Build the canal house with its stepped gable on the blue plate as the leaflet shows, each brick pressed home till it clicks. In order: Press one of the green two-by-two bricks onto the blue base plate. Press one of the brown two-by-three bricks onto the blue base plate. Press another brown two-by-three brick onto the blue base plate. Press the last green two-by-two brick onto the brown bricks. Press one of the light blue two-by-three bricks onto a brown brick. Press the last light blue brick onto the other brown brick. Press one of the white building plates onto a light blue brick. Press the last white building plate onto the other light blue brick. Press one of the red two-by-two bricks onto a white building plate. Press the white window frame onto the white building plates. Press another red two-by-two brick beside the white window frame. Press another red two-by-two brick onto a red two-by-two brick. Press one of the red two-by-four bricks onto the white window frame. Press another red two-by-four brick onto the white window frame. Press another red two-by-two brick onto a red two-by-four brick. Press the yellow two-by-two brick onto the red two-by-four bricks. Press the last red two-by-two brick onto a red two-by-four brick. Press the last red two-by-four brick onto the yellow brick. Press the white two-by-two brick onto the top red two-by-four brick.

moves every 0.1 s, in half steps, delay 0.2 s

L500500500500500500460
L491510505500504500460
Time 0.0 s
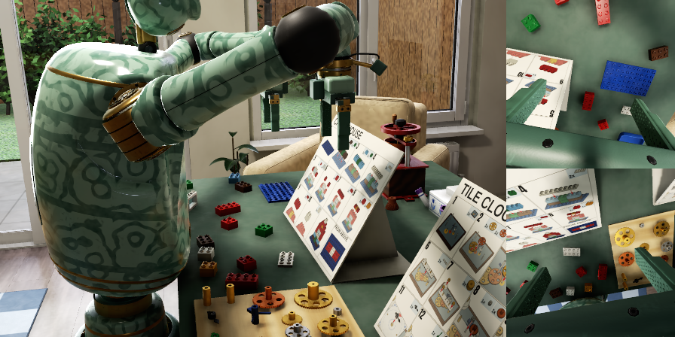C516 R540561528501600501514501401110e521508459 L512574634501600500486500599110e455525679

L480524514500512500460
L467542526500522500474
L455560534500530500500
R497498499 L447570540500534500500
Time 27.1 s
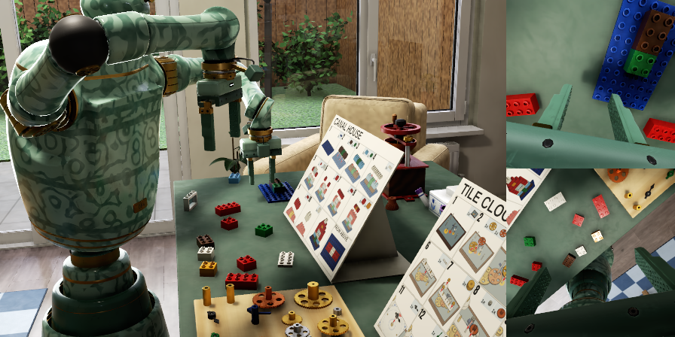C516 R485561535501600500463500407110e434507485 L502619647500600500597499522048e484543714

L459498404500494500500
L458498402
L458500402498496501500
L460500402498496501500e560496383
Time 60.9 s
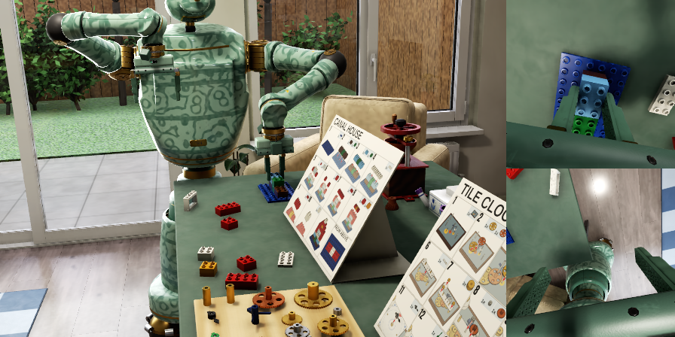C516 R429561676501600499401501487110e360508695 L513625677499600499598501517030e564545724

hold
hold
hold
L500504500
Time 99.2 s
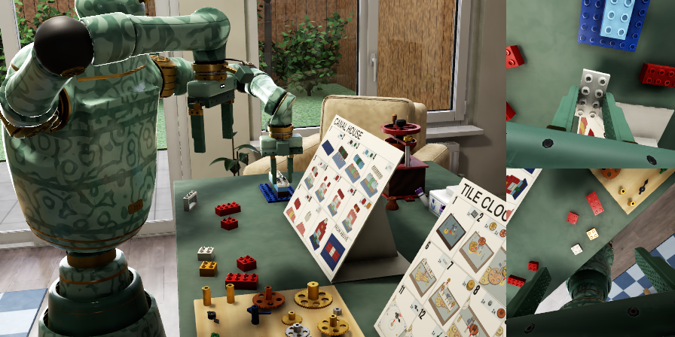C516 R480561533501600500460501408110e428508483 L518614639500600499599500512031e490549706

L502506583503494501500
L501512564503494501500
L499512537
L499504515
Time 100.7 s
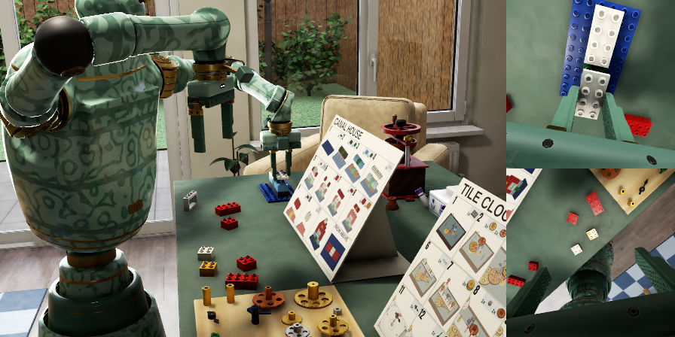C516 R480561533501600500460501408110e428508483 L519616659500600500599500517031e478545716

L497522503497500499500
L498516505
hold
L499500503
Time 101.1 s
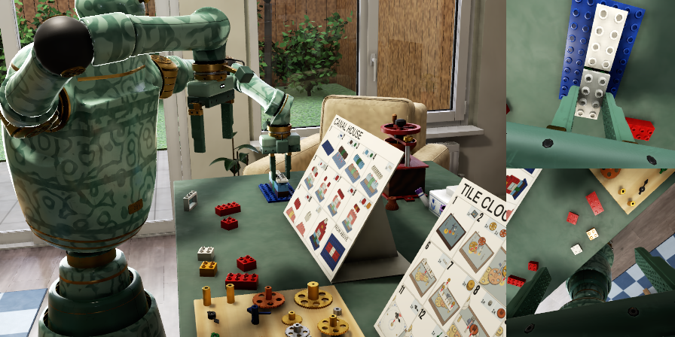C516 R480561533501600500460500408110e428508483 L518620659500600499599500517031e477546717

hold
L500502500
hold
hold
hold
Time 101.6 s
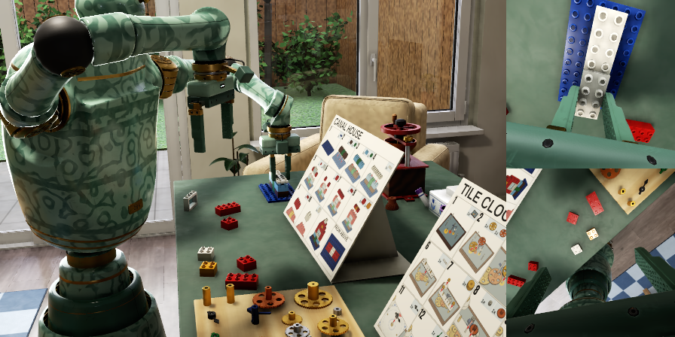C516 R480561533501600500460501408110e428508483 L518620659500600499599500517031e477546717

hold
L500500500
hold
L498500501
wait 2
L497500499
L499500498
L500500500
L501502502
L501506502
L500510500
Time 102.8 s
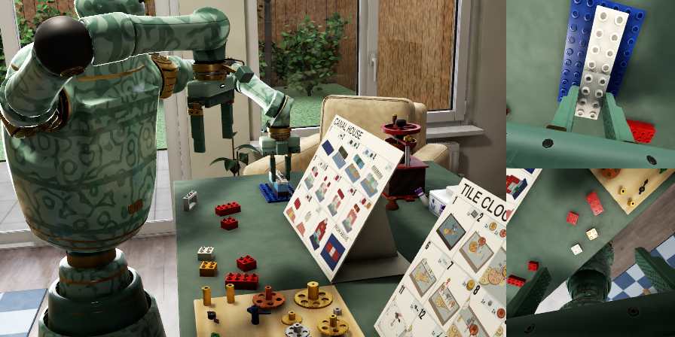C516 R480561533501600500460501408110e428508483 L518620659500600499599500517031e477546717

L498518501
L498522501
L498522501
L498516501
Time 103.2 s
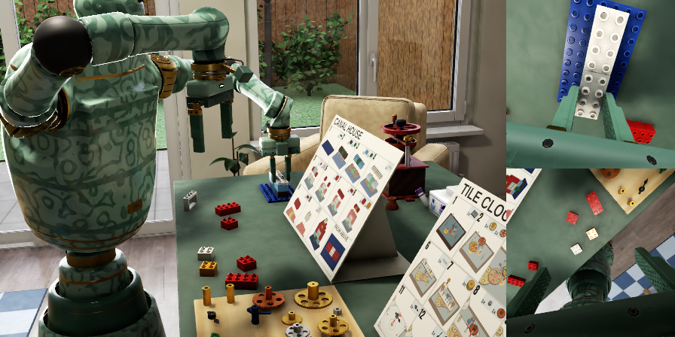C516 R480561533501600500460501408110e428508483 L518621659501600499599499517031e477546717

L498504501
L498494501
L500492500
L500492500
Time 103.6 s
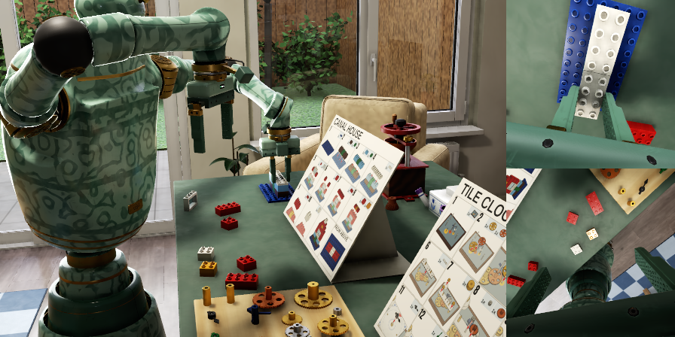C516 R480561533501600500460500408110e428508483 L518621659501600499599500517031e477546717

hold
hold
L498504501
L498506501500500500518
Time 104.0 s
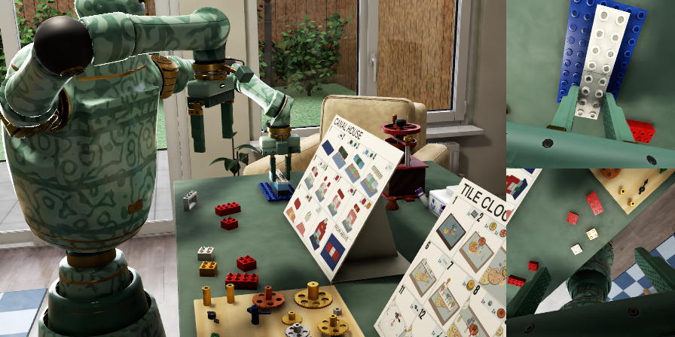C516 R480561533501600500460500408110e428508483 L518620659500600499599500517031e477546717

hold
L500500500
hold
L500496500
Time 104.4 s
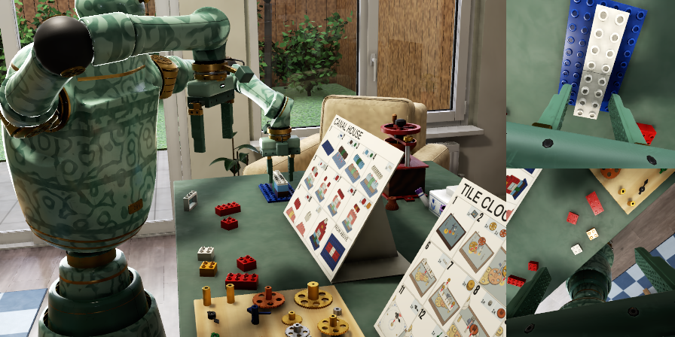C516 R480561533501600500460501408110e428508483 L518621659500600499599500517049e477546717

L501478502500498500500
L504462509500494500500
L513468529502488499500
L526482550502480499500
L537494569500472500500
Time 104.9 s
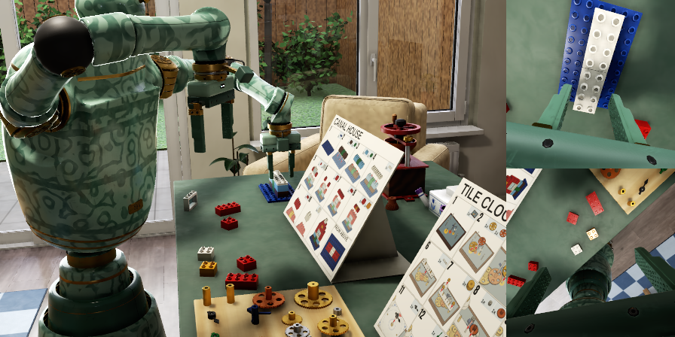C516 R480561533501600500460501408110e428508483 L519616661501600499598500520049e475544718

L546502585500468500500
L548506591500466500500
L548508591502464499500
L548510591502464499500
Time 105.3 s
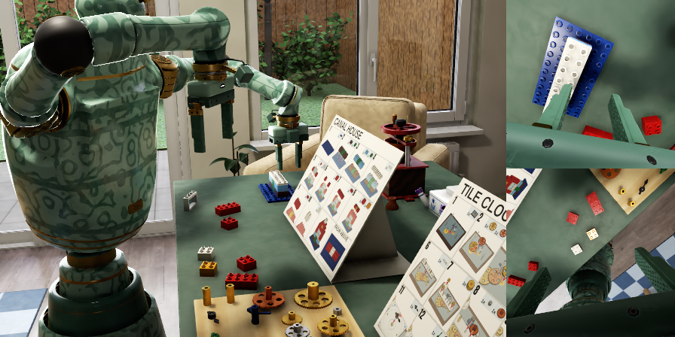C516 R480561533501600500460501408110e428508483 L528615677500600499592500540049e472543720

L547512589502466499500
L544514586502468499500
L542514580502470499500
L533516564502474499500
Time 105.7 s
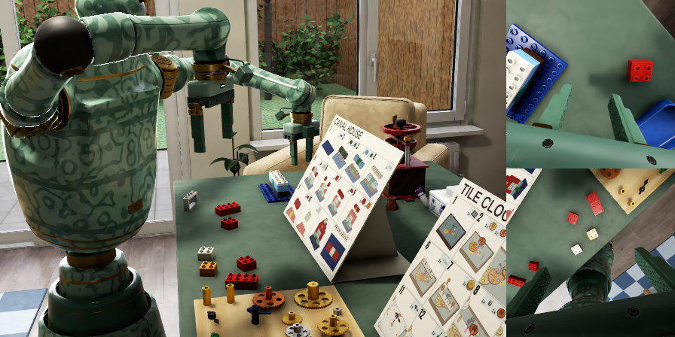C516 R480561533501600500460501408110e428508483 L539618697500600499578501563049e473544719

L522516541501482497500
L510510522
L503502507502498499500
hold
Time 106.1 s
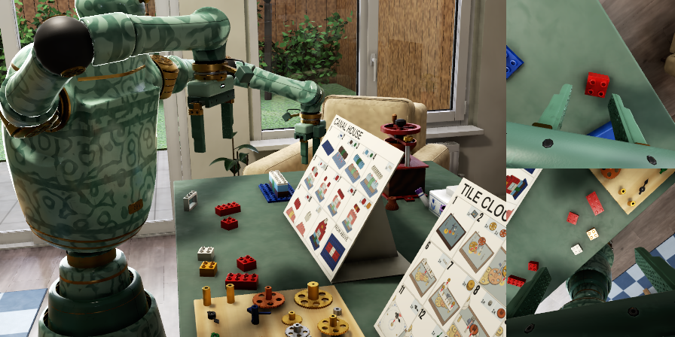C516 R480561533501600500460501408110e428508483 L546621709500600499566501575049e476546717

hold
L502512499
L502524499
L502530499
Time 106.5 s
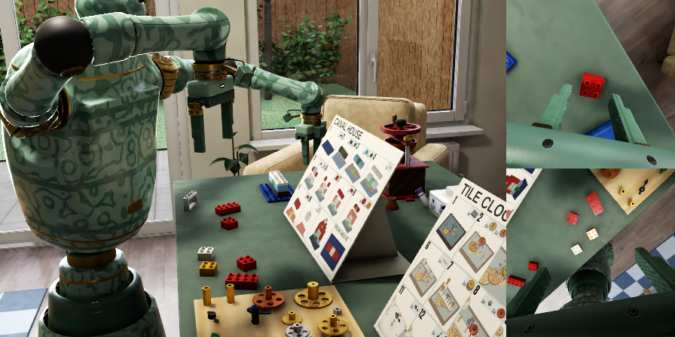C516 R480561533501600500460501408110e428508483 L546622709500600500565500576049e477546717

L502530499499500498500
L500530500
L500526500
L500516500
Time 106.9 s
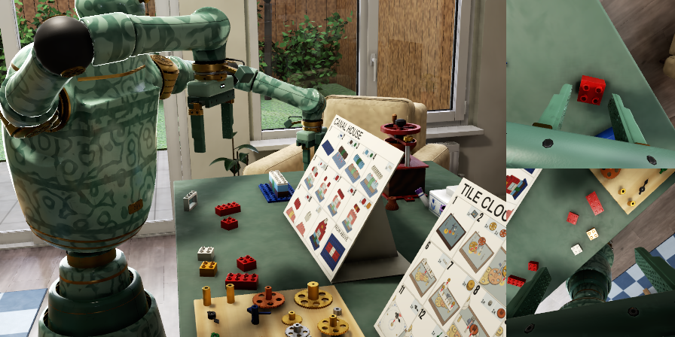C516 R480561533501600500460501408110e428508483 L547629709501600499565500576049e479548716

hold
hold
L498498501500500500460
L500498500500500500460
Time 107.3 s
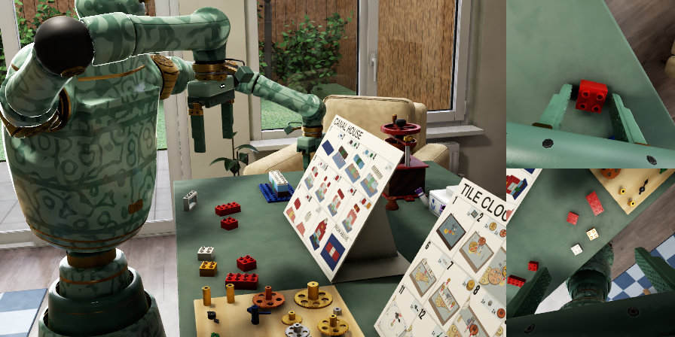C516 R480561533501600500460501408110e428508483 L547632709501600499565500576049e479549715

L500498500500500500469
hold
L498496501
L497482499500504500500
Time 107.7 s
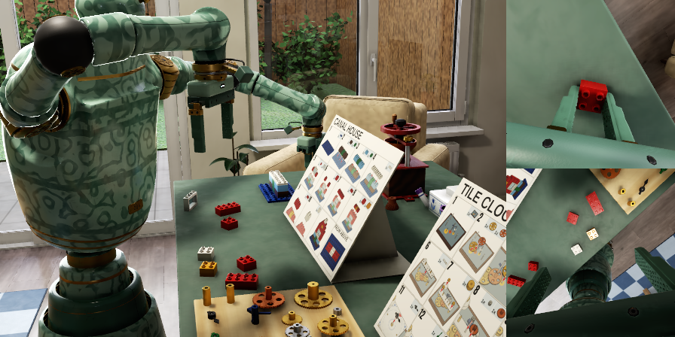C516 R480561533501600500460501408110e428508483 L547631709501600499565500576030e479549715

L497464497500508500500
L487452488500516500500
L474448476500524500500
L459452460498528501500
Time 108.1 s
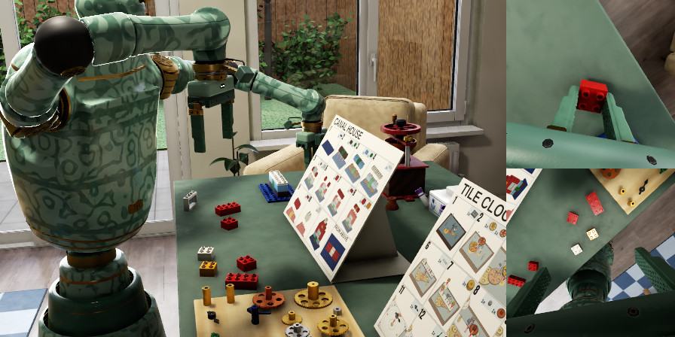C516 R480561533501600500460500408110e428508483 L546625708501600500571499571030e477546717

L448462449499532503500
L442474445499534503500
L441482441499534503500
L439488442499534503500
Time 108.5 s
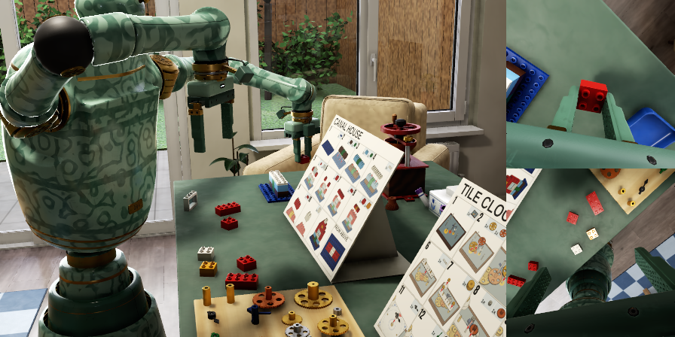C516 R480561533501600500460500408110e428508483 L535616698501600500585499552030e469541722

L438492440499534503500
L441494441499532503500
L446498448498528501500
L456504459498524501500
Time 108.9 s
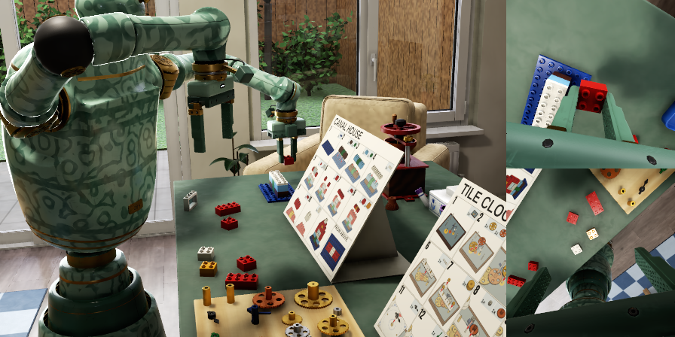C516 R480561533501600500460500408110e428508483 L522614685501600500596499529030e464538724

L470508471501518502500
L484506485
hold
L498498501498500501500
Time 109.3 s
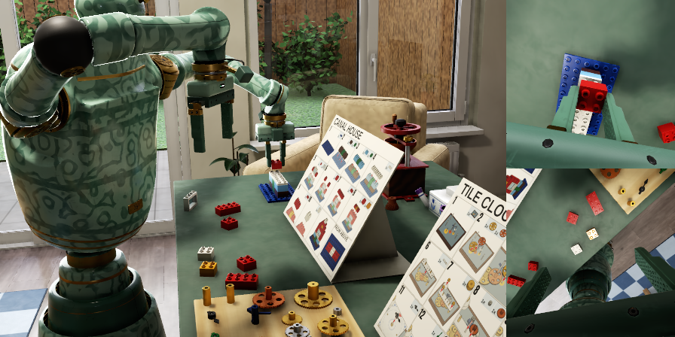C516 R480561533501600500460500408110e428508483 L515615679500600501599500516030e463538724

hold
hold
L500506500
L500512500
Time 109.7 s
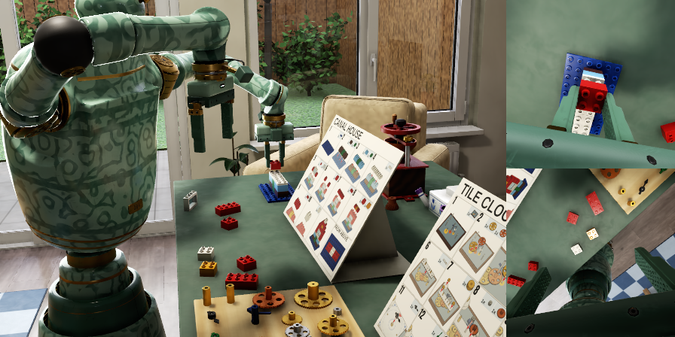C516 R480561533501600500460501408110e428508483 L515615679500600500599500516030e463538724

L498512501
L498508501
hold
L500500500
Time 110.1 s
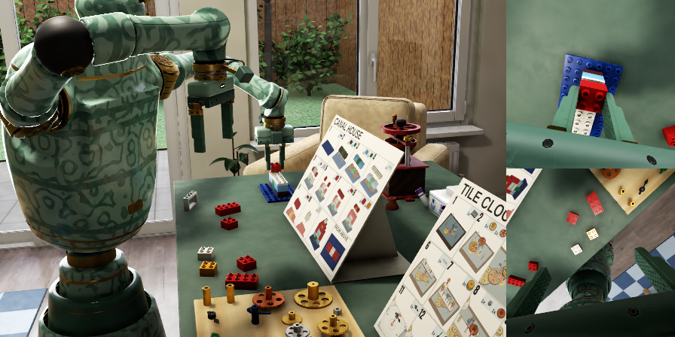C516 R480561533501600500460501408110e428508483 L515618679500600500599500516030e463538724

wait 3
L499500503
L498500501
L497500499
hold
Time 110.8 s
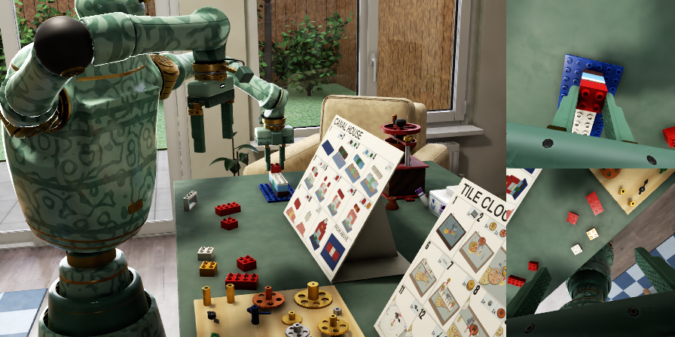C516 R480561533501600500460501408110e428508483 L515618679500600500599500516030e463538724

L499500498
L500504500
L500510500
L501516502
L501520502
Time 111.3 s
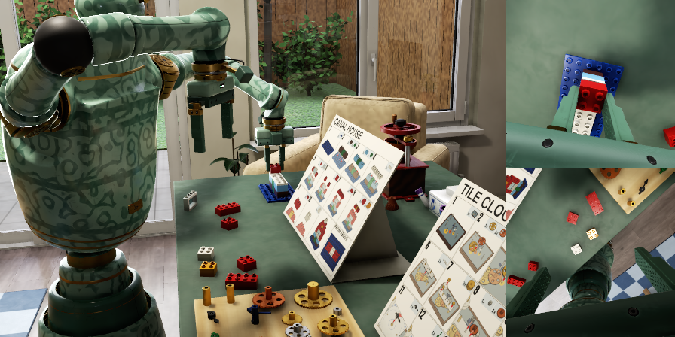C516 R480561533501600500460501408110e428508483 L515618679500600500599500516030e464538724

L501518502
L501516502500500500500
L501504502
L501494502
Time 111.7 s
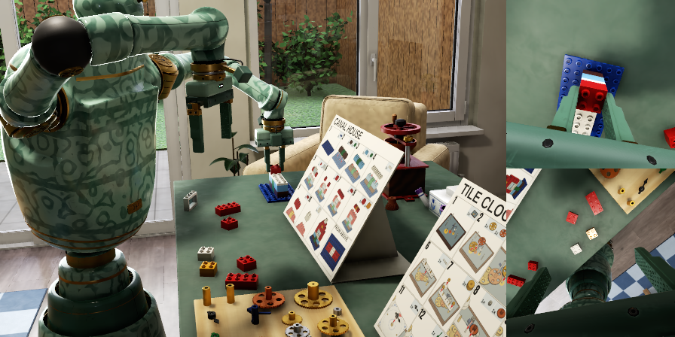C516 R480561533501600500460501408110e428508483 L515619679500600500599500516030e464538724

L500490500
hold
hold
hold
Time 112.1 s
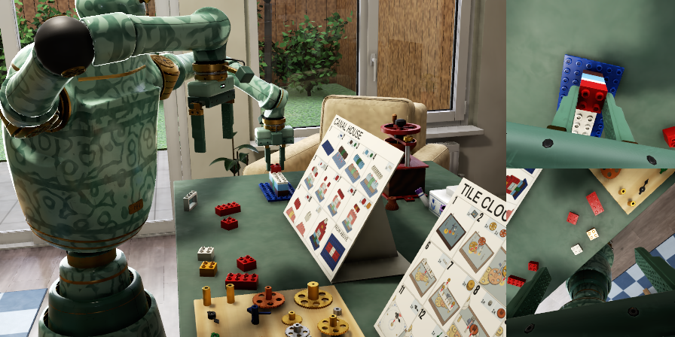C516 R480561533501600500460501408110e428508483 L515618679500600500599500516030e463538724

hold
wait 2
L500502500
L500506500500500500518
L498506501
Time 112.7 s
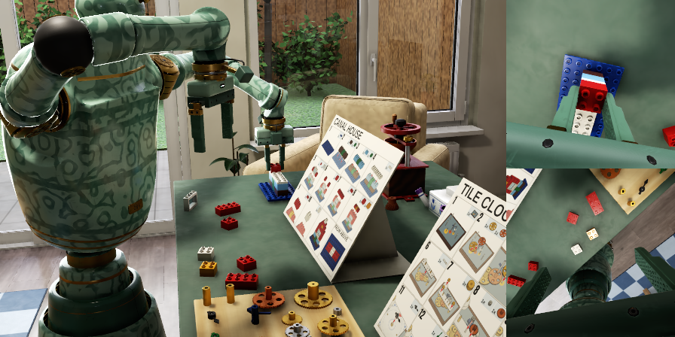C516 R480561533501600500460501408110e428508483 L515618679500600500599500516030e464538724

hold
hold
R498500501500502500460 L500494500
R498504507500508500460 L499476498e490502506
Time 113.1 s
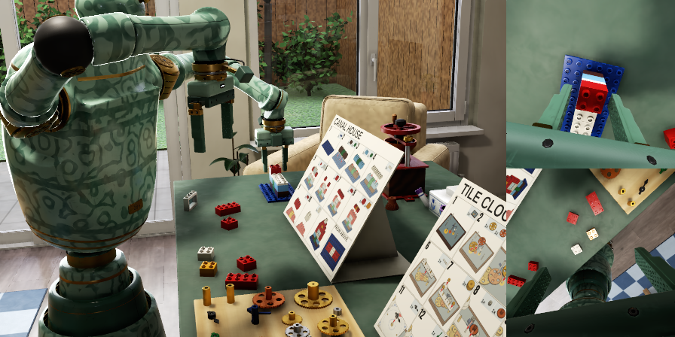C516 R480561533501600500460501408110e428508483 L515619679500600500599500516048e464538724

R498510516500516500460 L500456494
R495516526500524500463 L503456480
R495522532500530500500 L503466458
R496524534500534500500 L506472431
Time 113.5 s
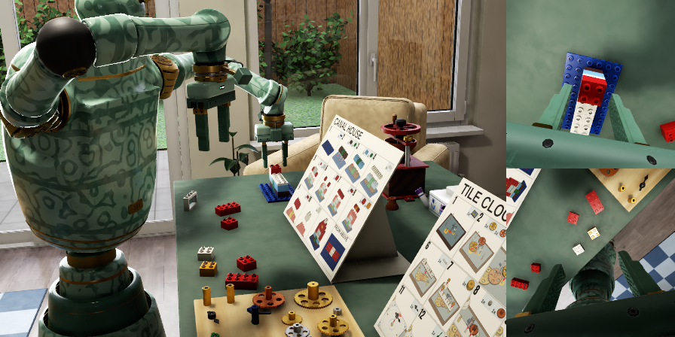C516 R480563535501600500452500412047e430509484 L515612678501600500599499517048e463538724

R497524536500536500500 L507476412
R495526536500538500500 L506482404
R492524535500536500500 L508486403
R492524535500536500500 L508486403
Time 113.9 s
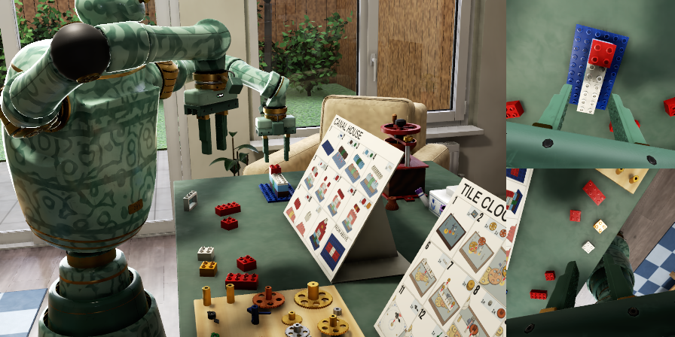C516 R479568543500600500431500428033e435512487 L516607662500600500599500516048e475543719

R495524536499538498500 L505488408
R495524536500536500500 L504490428
R495524536502536499500 L504492449
R495524536502536499500 L503496473
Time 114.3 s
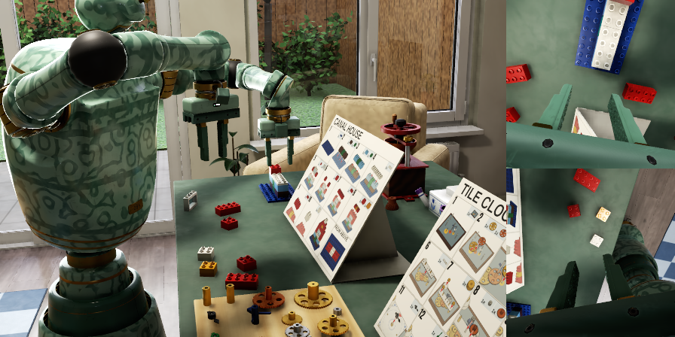C516 R478574551501600499413500450033e441515491 L517604642500600500599500516048e489549707

R495524536500536500500 L499498492
R493524537500536500500
R495524536499538498500
R494524534500538500500
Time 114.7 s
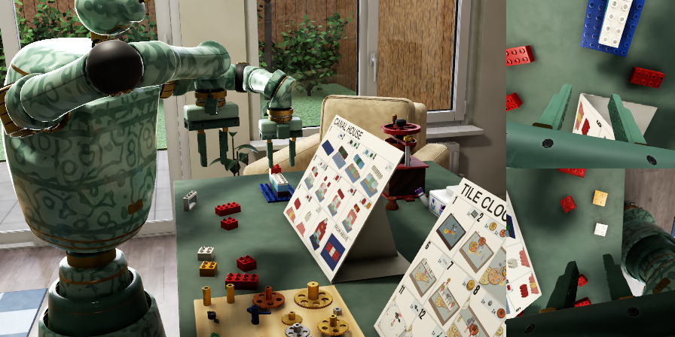C516 R477579559500600500403500476033e446519495 L518603636500600500599500516048e491550704

R494524534500536500500
R495524536500536500500
R495524536500536500500
R495524536500536500500
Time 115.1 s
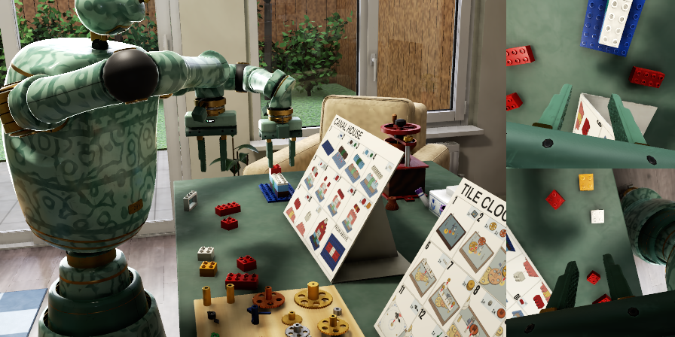C516 R477585566500600499400500504033e452524501 L518603637500600500599500516048e491550704

R495524536499536498500
R493524537499536498500
R492524535502536499500
R494524534502536499500
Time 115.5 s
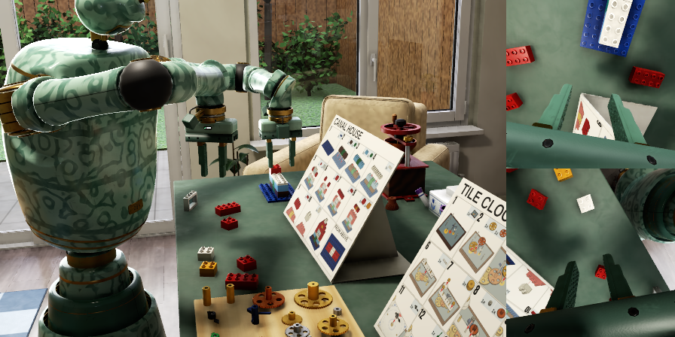C516 R476590574500600499405500532033e456529508 L518603637500600500599500516048e491550704

R495524536500538500500
R495524536500538500500
R495524536499536498500
R495524536499536498500
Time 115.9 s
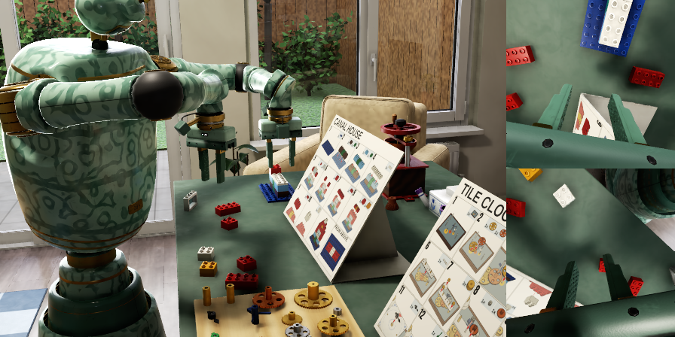C516 R475596582500600500418500557033e460535514 L518603637500600500599500516048e491550704

R495524536500536500500
R495526536502536499500
R492524535502536499500e507536529
R492524535500536500500e506536532 Le500492500
